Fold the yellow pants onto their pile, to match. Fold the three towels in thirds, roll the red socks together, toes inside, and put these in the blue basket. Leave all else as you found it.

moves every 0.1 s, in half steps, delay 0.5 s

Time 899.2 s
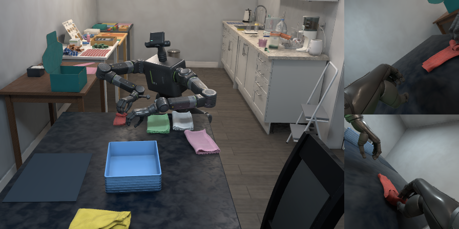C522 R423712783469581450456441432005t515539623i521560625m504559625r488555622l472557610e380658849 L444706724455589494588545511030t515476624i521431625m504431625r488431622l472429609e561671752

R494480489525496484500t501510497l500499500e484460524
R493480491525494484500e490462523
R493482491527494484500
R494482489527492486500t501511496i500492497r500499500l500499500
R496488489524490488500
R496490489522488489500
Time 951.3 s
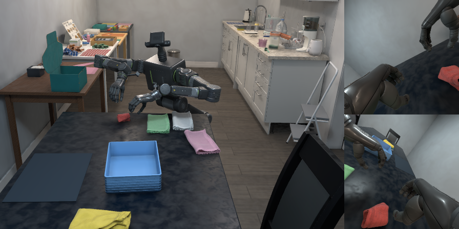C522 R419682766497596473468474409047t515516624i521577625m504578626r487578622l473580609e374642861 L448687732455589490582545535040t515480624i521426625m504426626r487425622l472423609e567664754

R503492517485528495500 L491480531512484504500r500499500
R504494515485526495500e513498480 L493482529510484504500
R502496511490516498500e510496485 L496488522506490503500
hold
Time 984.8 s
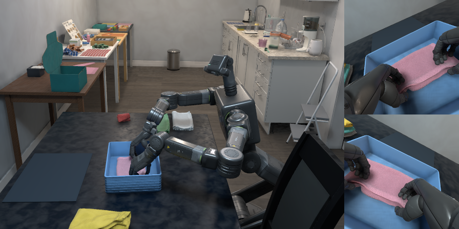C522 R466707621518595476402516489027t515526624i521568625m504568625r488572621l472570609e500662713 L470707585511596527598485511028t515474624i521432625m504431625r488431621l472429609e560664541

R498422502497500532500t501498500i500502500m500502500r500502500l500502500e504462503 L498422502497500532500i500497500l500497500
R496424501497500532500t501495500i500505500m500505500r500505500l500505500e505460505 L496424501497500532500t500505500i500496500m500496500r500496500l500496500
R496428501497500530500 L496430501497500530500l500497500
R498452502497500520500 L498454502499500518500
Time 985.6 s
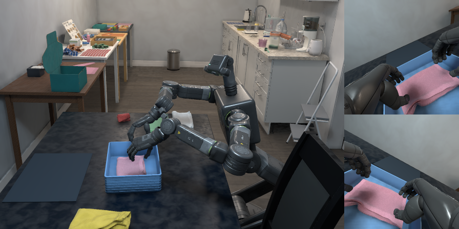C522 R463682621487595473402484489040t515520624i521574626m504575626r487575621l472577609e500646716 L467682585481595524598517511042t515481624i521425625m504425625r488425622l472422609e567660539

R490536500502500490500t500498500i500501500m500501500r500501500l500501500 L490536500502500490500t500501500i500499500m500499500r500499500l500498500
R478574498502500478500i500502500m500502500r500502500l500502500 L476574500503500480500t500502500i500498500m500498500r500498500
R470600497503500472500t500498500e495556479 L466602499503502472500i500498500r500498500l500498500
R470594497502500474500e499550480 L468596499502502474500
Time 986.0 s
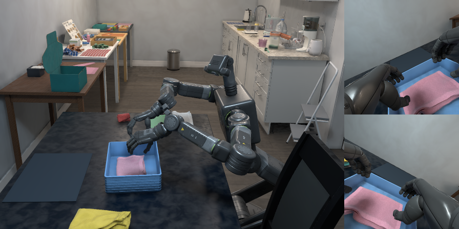C522 R462676620479594471404475489045t515517624i521577626m504577626r488578621l472580609e501643717 L467676585473594523596525511046t515484624i521423625m504423625r487423622l472421609e569660539

R484578501503500482500e501540484 L482578499501500482500i500499500
R496560501502500490500t500499500 L496558501502498490500
R504548503501500494500 L502546500501500494500
R502544502 L502544502499500494500
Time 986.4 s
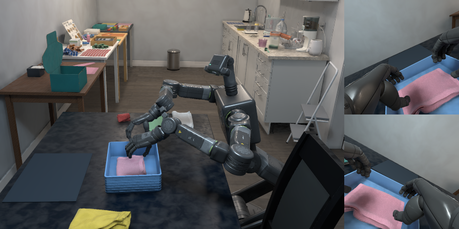C522 R461684620486595472402482489047t515516624i521578626m504578626r488578621l472580609e500648716 L465683585480595524598518511047t515484624i521422625m504422625r487422621l472419609e566661540

R500532502 L502534502
R500520502 L502520502500500500500
R504512503 L502512502
R504510503500500502500 L502510502499500504500
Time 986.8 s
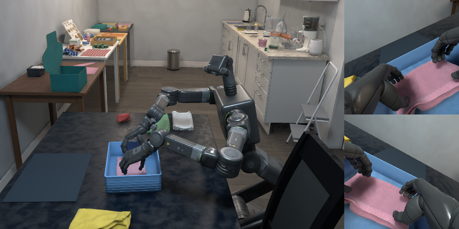C522 R457700620499597474401496489049t515515624i521579626m504579626r488579621l472581609e500656713 L460700584493596526599504511050t515485624i521421625m504421625r487421621l472418609e560665541

R496506501 L494506501
R490502500 L486500500
R486498500 L482498499
R486498500 L482496501
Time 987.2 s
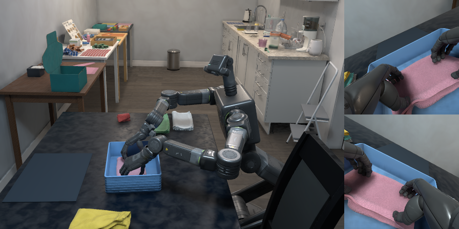C522 R457708620501597474401498489050t515514624i521579626m504579626r488579621l472581609e500661713 L460708584496597526599502510050t515485624i521421625m504421625r487421621l472418609e559666542

R486496502 L482496499
R488498500r500501501 L480496501500500500500r500499500
R488498500 L480498499
R490498500m500501500 L482498499
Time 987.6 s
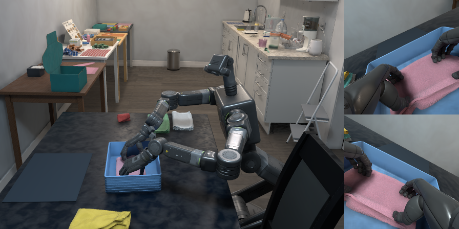C522 R456710620500597474401497489050t515514624i521579626m504579625r488580621l472581609e500662713 L459710584494597525599503510050t515486624i521421625m504421625r487421621l472418609e558667542

R494496501
L498496502
hold
R502498502
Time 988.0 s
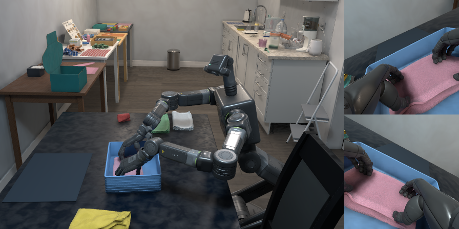C522 R453710619500597474401497489050t515514624i521579626m504579625r488580621l472581609e501662711 L455710584494597525599503510050t515486624i521421625m504421625r487420621l472418609e555668543

Rr499500499
R500486502 L502486502
R500462502e501476496 L502462502e496484499
R500442500498502502500e501466496 L502440502
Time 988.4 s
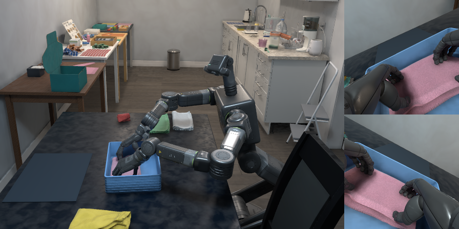C522 R451709619500597474401497489050t515514624i521579626m504580625r488580622l472581609e501662711 L452710583494597526599503510050t515486624i521421625m504421625r488420621l472418609e553669544

R502434500r501500500e503464496 L502432502
R501430506498502500500i500501500l500501500 L506430499500502502500m500499500l500499500
R497420516500506498500 L509422493499506506500
R494414523501512496500t500499500r500501500 L514414490499510508500t500501500i500499500
R496410526501512496500e507438495 L516410488499512508500m500499500
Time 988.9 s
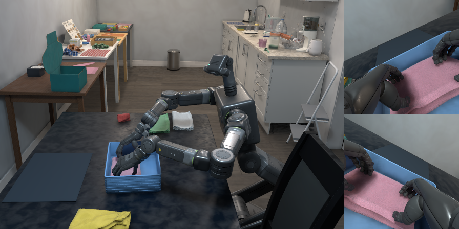C522 R451705619500597474401497489050t515514624i521579626m504580625r487580621l472581609e501661711 L452705584494596526599503510050t515486624i521421625m504421625r487420621l472418609e553668544

R496428538499514494500e506440513 L514428486499512506500
R494458562499518494500e500460540 L511454484499512506500
R493488582497520491500 L508482485501512504500
R490496588497520491500 L507490485501512504500
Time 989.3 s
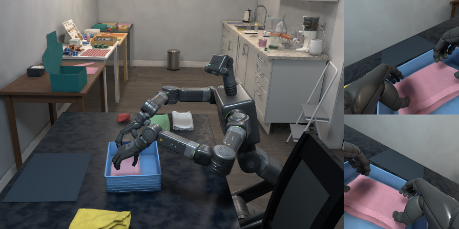C522 R450691621500596474400498493051t515514624i521580626m504580625r488580621l472582609e501653711 L453691583493596525600506508050t515486624i521421625m504420625r487420621l472418609e553664544

R492494590497522491500 L507490483502510502500
R494494586497522491500 L509490483500510502500
R494494588497522491500 L509490481499510504500
R492496586497520491500 L507490483499512504500
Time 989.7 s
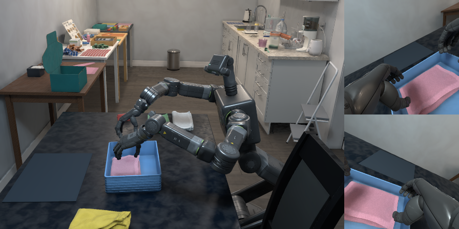C522 R449679630500596473400502504051t515513624i521580626m504580625r488581621l472582609e501643715 L456679579490596525599510499052t515486624i521420625m504420625r487420621l472418609e554661543

R492496588497520491500 L507490481501510504500
R492496586497520491500 L507492483501510504500
R494494588497522491500 L509492483499510504500
R494494588497522491500 L507490483499512504500
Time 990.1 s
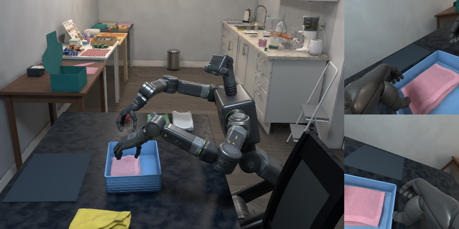C522 R447679647502596471402508519051t515513624i521580626m504580625r488581621l472582609e500643729 L457678576491596527599512492052t515486624i521420625m504420625r487420621l472418609e556661542

R494494586497520491500 L507488483500510502500
R492496586497520491500e512498549 L507490483502510502500
R492498588497522491500e514498549 L506492487499508504500
R489502591495524493500e516502551
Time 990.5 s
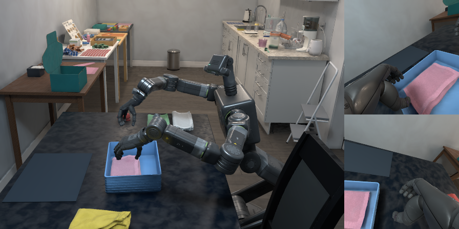C522 R445678664503595468406514532051t515513624i521580626m504580625r488581621l472582609e500644741 L458676572490595528598515485052t515486624i521420625m504420625r487420621l472418609e558661542

R488506589491524492500 L504496501500502500500
R485508593491524494500
R485508591491526494500
R487508591493526495500
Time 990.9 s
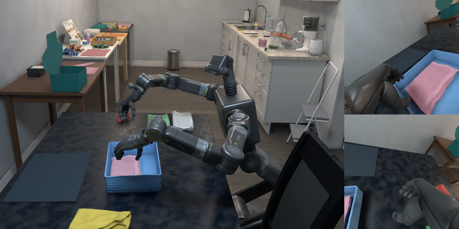C522 R443678681504594466413520546051t515513624i521580626m504580625r488581621l472582609e502645753 L459675568490595529596517478052t515486624i521420625m504420625r487420621l472418609e559661542

R488508589491524494500
R487508591491524494500e522510542
R488510589491524494500e522506538
R488508589493526495500
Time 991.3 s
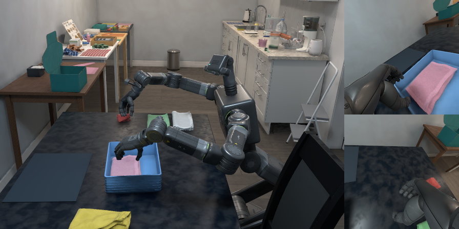C522 R440679699501592460423527558051t515513624i521580626m504580625r488581621l472582609e506646764 L459675568490595529596517476052t515486624i521420625m504420625r487420621l472418609e559661541

R487508591491526494500t500501500r500499500
R488508589490526496500
R487510591490524496500
R488510589493524495500
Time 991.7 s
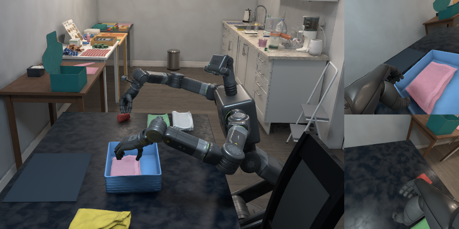C522 R437681717498589455435534569051t515513624i521580626m504580625r488581621l472582609e510649773 L459675568490595529596517476052t515486624i521420625m504420625r487420621l472418609e559661541

R489508591491526494500e513502518
R490506588491526494500e514500516
R487508591493526495500e510500512
R488510587493524495500
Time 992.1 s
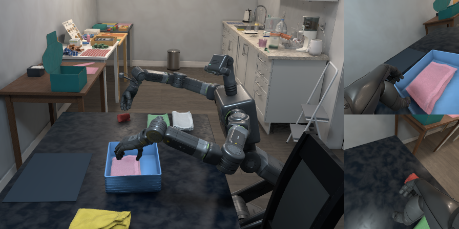C522 R433683734492586450450540577051t515514624i521580626m504580625r488580621l472582609e515651780 L459675568490595529596517476052t515486624i521420625m504420625r487420621l472418609e559661541

R488508587493524495500
R490508588491524494500
R491506569492520497500
R496502538
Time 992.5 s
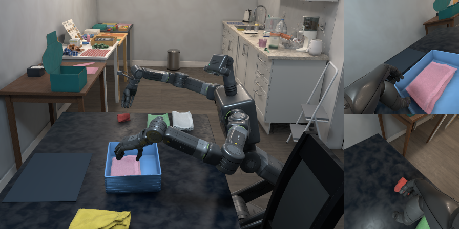C522 R430685752486583446466547581051t515514624i521580626m504580625r488580621l472582609e518652785 L459675568490595529596517476052t515486624i521420625m504420625r487420621l472418609e559661541

hold
hold
hold
hold
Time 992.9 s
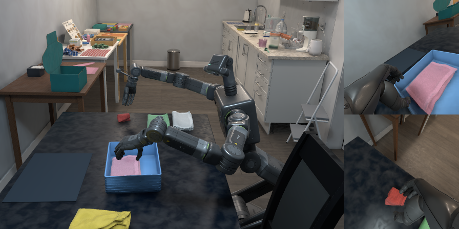C522 R427687769481581444481553583051t515514624i521580626m504580625r488580621l472582609e519653785 L459675568490595529596517476052t515486624i521420625m504420625r487420621l472418609e559661541

L502498500
R502500498
L500498498
hold
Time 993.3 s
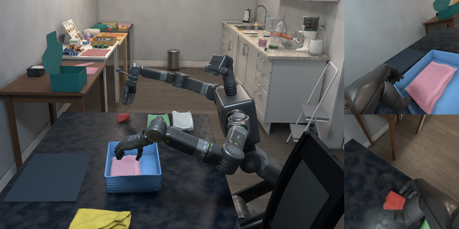C522 R427687772479580444484554583051t515514624i521580626m504580625r488580621l472582609e518653785 L459675568490595529596517476052t515486624i521420625m504420625r487420621l472418609e559661541

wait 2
R500520502498502500500t500499500i500501500m500501500r500501500l501501500
R498544500496502499500t500497500i500503500m500503500r500503500l501503500
R496562499494502499500
R494558499496502499500 L502498502
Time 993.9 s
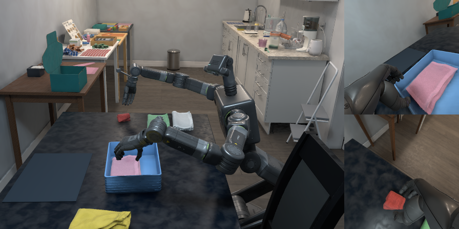C522 R427688772479580444483553583051t515514624i521580626m504580625r488580621l472582609e518653785 L459675567490595529596517476052t515486624i521420625m504420625r487420621l472418609e559661542

R498552502496502499500
R500540500e498512498
R502536500
R502530498t500502500i500498500m500497500r500498500l500497500
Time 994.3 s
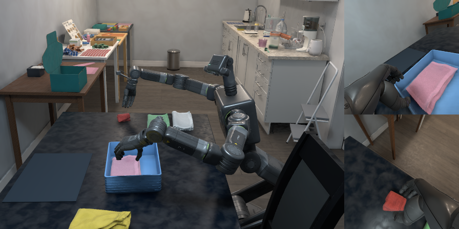C522 R426693771479579443485555582054t515513624i521581626m504582625r488582621l473584609e518655785 L459675567490595529596517476052t515486624i521420625m504420625r487420621l472418609e559661542

R504524499502500500500t500505500m500499500
R502510498504500501500t500503500m500498500l500498500
R503504496506500501500r500497500l500498500
R503502496506500501500t500505500i500497500m500497500r500494500l500495500
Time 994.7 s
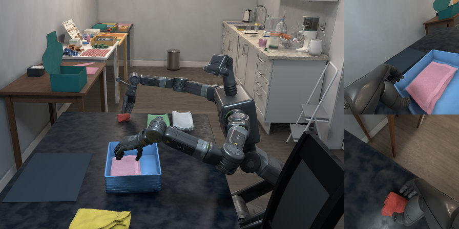C522 R425703771479578441486557581056t515511624i521582626m504583625r488583621l473585609e518660786 L459675567490595529596517476052t515486624i521420625m504420625r487420621l472418609e559661541

R503502496506500501500t500503500i500495500m500495500r500496500l500496500
R503502496506500501500t500503500i500498500m500499500r500496500l500496500
R503502496506500501500i500498500m500498500r500499500l500499500
R503502496506500501500t500504500i500495500m500495500r500496500l500495500
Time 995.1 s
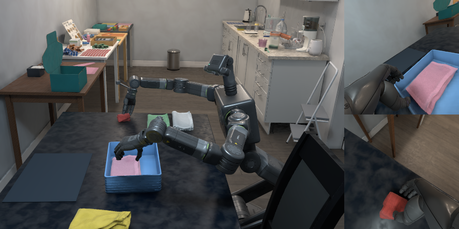C522 R425708771479579443485555582051t515515624i521581626m504581625r488581621l473582609e519662786 L459675567490595529596517476052t515486624i521420625m504420625r487420621l472418609e559661542

Rr500496500
R503500496498500500500t500504500i500494500m500495500r500496500l500496500
R502502498496500499500t500504500i500494500m500495500r500496500l500496500
R502502498496500499500t500504500i500494500m500495500r500496500l500495500
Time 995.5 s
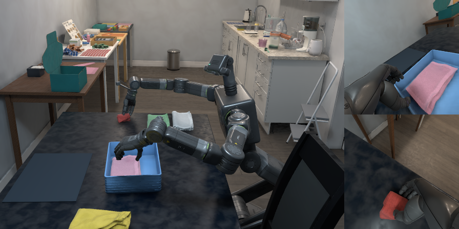C522 R425709770478581446485552584045t515518624i521577626m504578625r488576621l473578609e519662786 L459675567490595529596517476052t515486624i521420625m504420625r487420621l472418609e559661542

R502502498496500499500t500504500i500495500m500495500r500496500l500495500
R503500496494500499500t500505500i500494500m500495500r500496500l500495500
R503502496t500505500m500495500r500496500l500496500
R502502498496500499500t500505500i500494500m500494500r500496500l500495500
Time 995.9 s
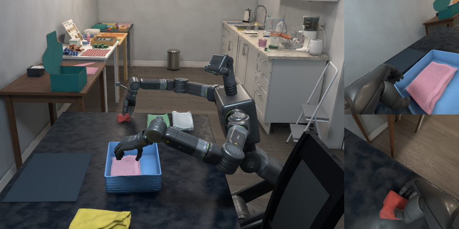C522 R426709770478582447485551585035t515521624i521571626m504572625r488572621l473573609e519662786 L459675567490595529596517476052t515486624i521420625m504420625r487420621l472418609e559661542

R502500498494500499500t500505500i500494500m500494500r500496500l500495500
R502500498494500499500t500506500i500493500m500494500r500496500l500495500
R502500498494500499500t500507499i500493499m500494499r500496500l500495500
R502500498494500499500t500508499i499492499m500494499r500496500l500495500
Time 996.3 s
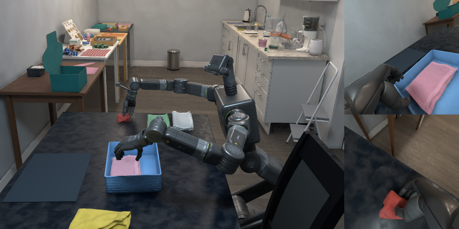C522 R426710769479580444485554583024t515526625i521565626m504566626r488567621l473567609e519663786 L459675567490595529596517476052t515486624i521420625m504420625r487420621l472418609e559661542

Rt500504499i499492499m500494499r500496500l500495500
R504498499i499492499m500494499r500496500l500495500
Ri500491498m500494499r500496500l500495500
Ri500492498m500493499r500496500l500494500
